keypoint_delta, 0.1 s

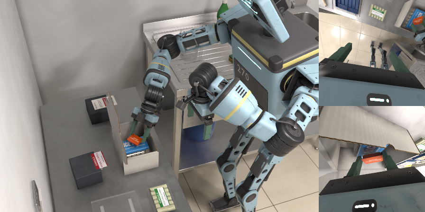R -94 1235 1178, -34 81 -47, 80 0 -60, 58. L 137 926 940, 0 100 0, -38 0 92, 110. Base. Camera 1329, 0 67 75, 100 0 0

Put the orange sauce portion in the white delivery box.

R500512500487500510513500490 L500500500
